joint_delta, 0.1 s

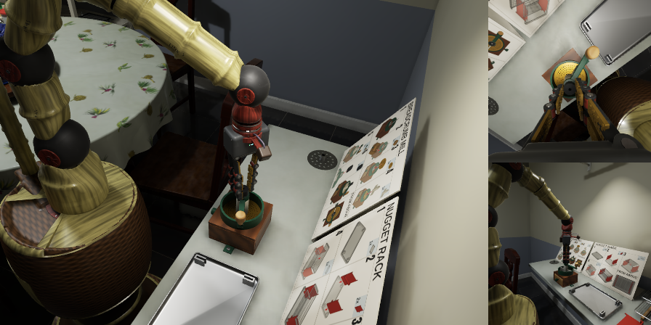R joints 54 -5 24 104 0 56 -128, 301 -376 1027, 0 -1 -100, -96 27 0, 25. Torso joints 147. Base. Camera -180 -825 1682, 55 51 -66, 71 -70 5

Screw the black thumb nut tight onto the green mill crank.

R502499500500503500772492 B500500500
